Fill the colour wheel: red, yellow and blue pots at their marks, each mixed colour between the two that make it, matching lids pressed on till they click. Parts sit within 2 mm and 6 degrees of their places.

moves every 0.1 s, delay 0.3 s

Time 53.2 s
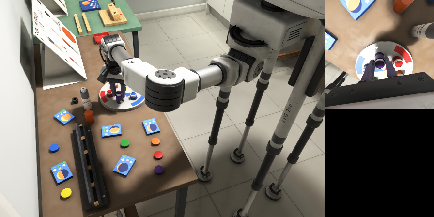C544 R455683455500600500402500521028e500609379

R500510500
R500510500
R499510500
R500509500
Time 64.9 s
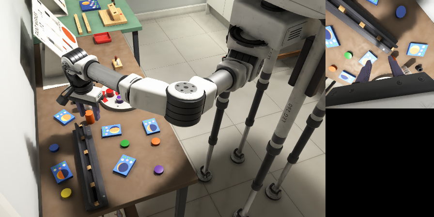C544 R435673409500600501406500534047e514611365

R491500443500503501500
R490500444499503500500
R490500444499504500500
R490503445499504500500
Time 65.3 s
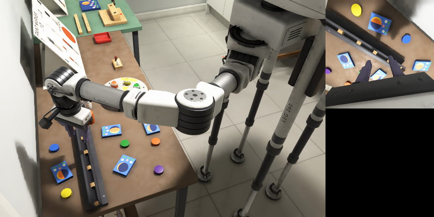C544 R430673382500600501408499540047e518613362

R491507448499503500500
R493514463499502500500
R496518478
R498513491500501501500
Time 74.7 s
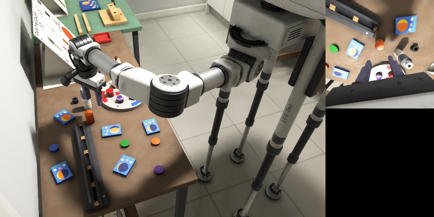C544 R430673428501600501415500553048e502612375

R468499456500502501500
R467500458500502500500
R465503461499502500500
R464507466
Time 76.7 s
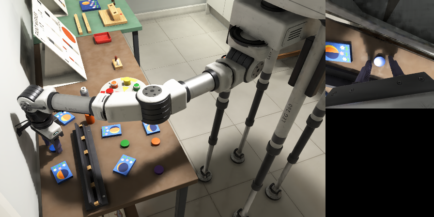C544 R404694396500600500418500557048e493627384

hold
hold
hold
hold
hold
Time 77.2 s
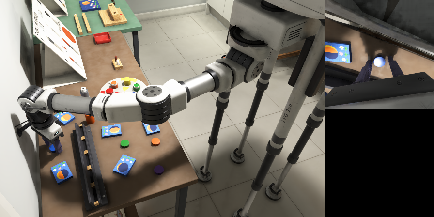C544 R404694396500600500418500557032e493627384

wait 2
R500487500
R501472501
R508461508
R516459516
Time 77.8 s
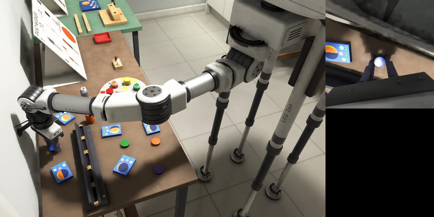C544 R404690396500600500418500557030e493626384

R526470525
R534485533
R538496538
R539499539501500499500
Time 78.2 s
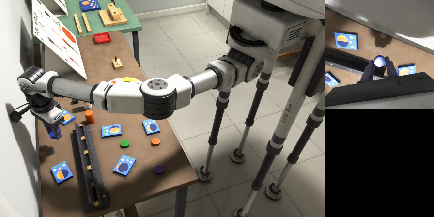C544 R412676404499600499418500557030e498617379

R540500539
R540501539
R539501539
R539501539
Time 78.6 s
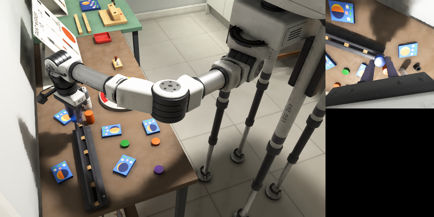C544 R429675421499600500418500557030e504614373

R539501539
R539501539
R539500539
R539500539
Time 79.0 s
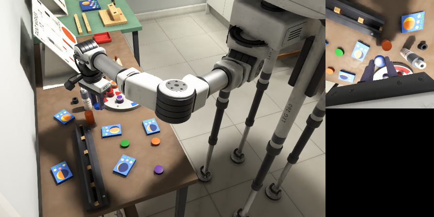C544 R446675437499600500418500557030e506611371

R539503539
R537507536
R527512527
R516515516
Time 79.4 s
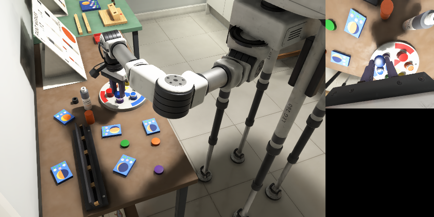C544 R463676454499600500418500557030e504609374

R507511507
R502504502
hold
R500500500
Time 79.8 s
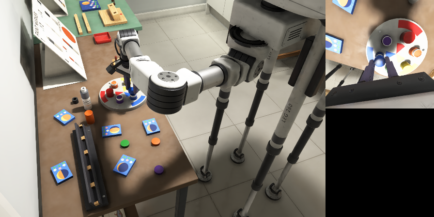C544 R469680460500600500418500557030e501610377

R500501500
R500504500
R500507500
R500508500
R500508500
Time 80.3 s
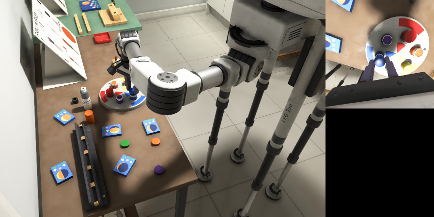C544 R469681460500600500418500557030e501611377

R499508500
R500508500
R500508500
R500509500
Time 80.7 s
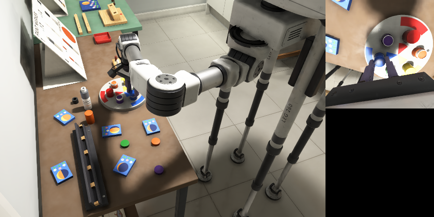C544 R469685460500600500418500557030e500612377

hold
hold
hold
hold
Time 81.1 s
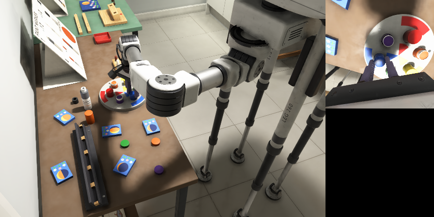C544 R469686460499600500418500557031e500613377

R500504500
R500501500500500499518
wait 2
R500500500
hold
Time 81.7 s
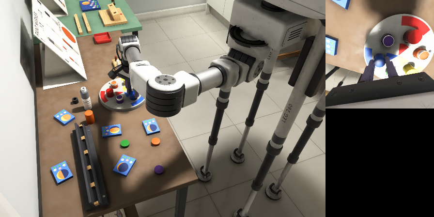C544 R469686460500600500418500557031e500613377

hold
hold
R501487497
R503473492
R509469479500499500500
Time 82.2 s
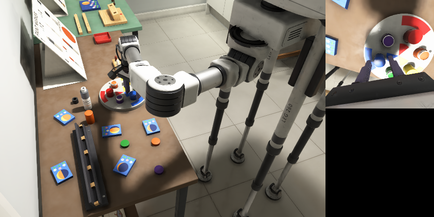C544 R469685460500600500418500557048e500613377

R515474466500497500500
R520485455500496500500e543497465
R522495451500496500500
R522500449500497500500
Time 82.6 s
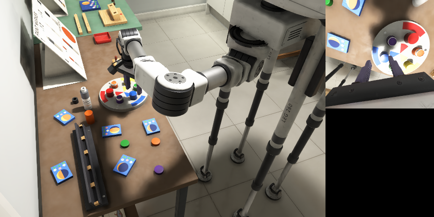C544 R472674452500600500417500556048e509607370

R522500449500497499500
R522500449500497499500
R522501450500496500500
R522504450499496500500
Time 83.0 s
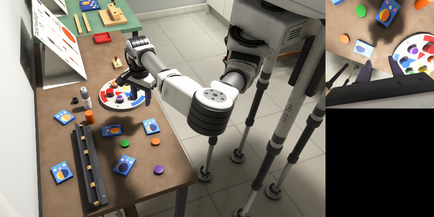C544 R483673427500600501414499551048e532608355

R520508453499497499500
R515515466
R509518480
R504513492
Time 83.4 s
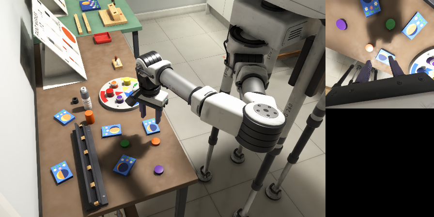C544 R491674409500600501412499547048e558611348

hold
hold
hold
R499510500
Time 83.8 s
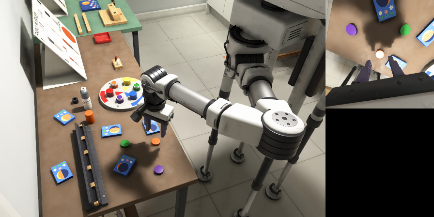C544 R494680404500600500411500546048e563614347

R499520500
R500526500
R500527500
R500522501
R500515500
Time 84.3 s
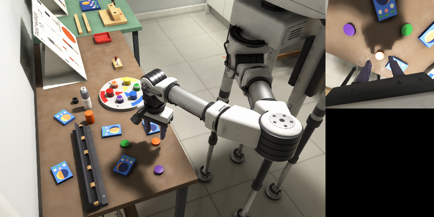C544 R493685404500600500411500546048e562617347

R500507500
hold
hold
R500500500500499500472
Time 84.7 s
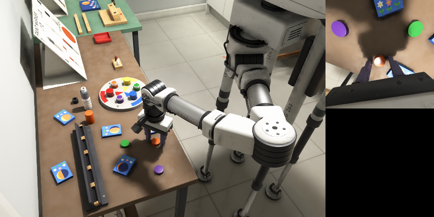C544 R493694404500600500411500546048e561621346

hold
hold
hold
hold
